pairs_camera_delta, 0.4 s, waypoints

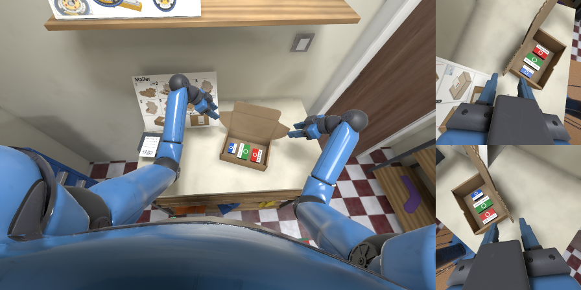R 336 -64 745, -45 6 89, 65 -66 37, 47. L -13 -154 794, 58 31 75, 16 86 -48, 45. Base. Head 8 60. Camera 825, 1 -49 -87

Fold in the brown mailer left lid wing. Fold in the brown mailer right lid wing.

R: position x=-17 y=+5 z=+37 rotation rx=-1.5 ry=+0.0 rz=+0.9 | L: position x=+27 y=+12 z=+32 rotation rx=-1.3 ry=-0.2 rz=+0.8 | base forward=+0 left=+0 turn_left=+0.0 | head pan=-0.1 tilt=+0.0
